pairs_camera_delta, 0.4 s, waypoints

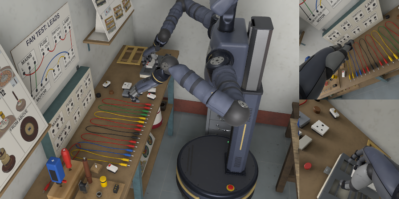R 6 -206 1960, 14 79 60, -96 -5 29, 36, tips 15 12 124, 15 82 126, 7 44 74, -10 40 66, -21 40 59. L -17 1 1402, 3 78 63, 99 8 -15, 0, tips 64 -96 80, 23 -80 105, 5 -84 111, -13 -78 106, -31 -69 91. Base. Camera 1947, -3 -78 -63

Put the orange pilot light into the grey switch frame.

R: position x=-62 y=+108 z=-109 rotation rx=+1.7 ry=-3.4 rz=+4.1 grip=-1 thumb thumb_x=+0 thumb_y=+0 thumb_z=+0 index index_x=+0 index_y=-1 index_z=+0 middle middle_x=+0 middle_y=+0 middle_z=+0 ring ring_x=+0 ring_y=+0 ring_z=-1 little little_x=-1 little_y=+0 little_z=-1 | L: position x=-1 y=+1 z=+0 rotation rx=+0.0 ry=+0.0 rz=-0.1 thumb thumb_x=+1 thumb_y=+0 thumb_z=-1 index index_x=+0 index_y=-1 index_z=+1 middle middle_x=+0 middle_y=+0 middle_z=+0 ring ring_x=+0 ring_y=+0 ring_z=+0 | base forward=+0 left=+0 turn_left=+0.0
